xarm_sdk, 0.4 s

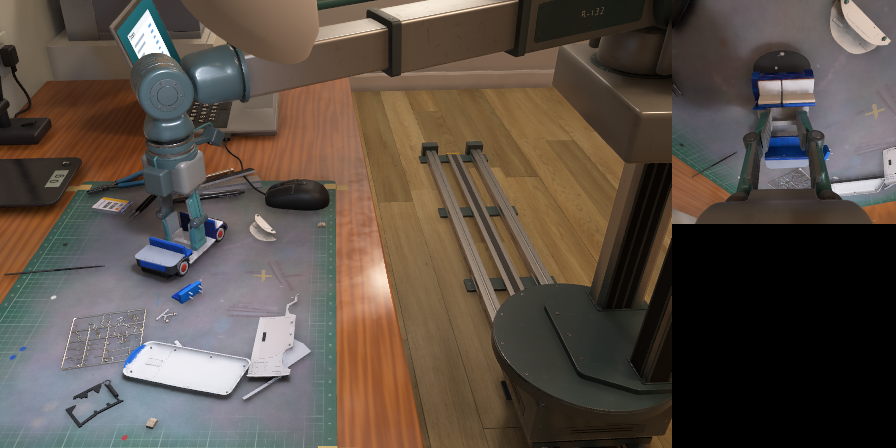R 835 303 32, 0 0 -100, -89 46 0, 32. Camera 655 1093 552, -5 -84 -54, -100 6 0
arm.set_servo_cartesian([834.9, 302.8, 31.7, -179.9, 0.0, -117.4])
arm.set_gripper_position(285)

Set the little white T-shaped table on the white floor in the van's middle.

arm.set_servo_cartesian([834.9, 302.8, 31.0, -179.9, 0.0, -117.3])
arm.set_gripper_position(392)
